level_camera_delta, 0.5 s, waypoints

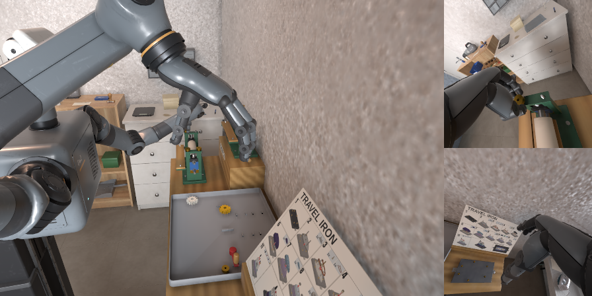R -17 185 405, 0 100 0, 98 0 -21, 96, tips 17 -13 122, 29 106 123, 6 107 125, -18 107 121. L -193 578 1412, 1 100 0, 50 0 -86, 22, tips 17 -26 123, 25 -64 124, 6 -66 124, -13 -40 67. Base. Camera 775, 0 44 90, 100 -1 0

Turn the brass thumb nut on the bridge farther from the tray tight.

R499500500t500500500r500500500 L499501500500496501487t502488497i499507498m500507498r500500499 B500500500
